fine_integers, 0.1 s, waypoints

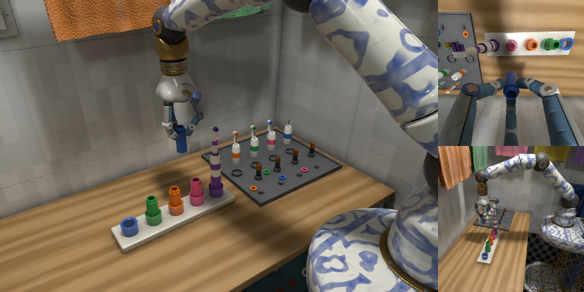R 602 153 195, -1 -1 -100, 51 86 -1, 21, tips 0 -19 146, 17 9 146, -15 9 145. Base. Camera -53 477 567, 72 -48 -50, -56 -83 -2
60241,15322,19521,-8273,-30281,165,2069,0,-1852,14567,1662,943,14606,-1501,880,14543,0,0,0

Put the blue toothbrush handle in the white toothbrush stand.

60234,18298,19664,-8423,-30174,131,687,0,-377,13861,-288,-167,13480,191,-194,13471,-4,-41,-4
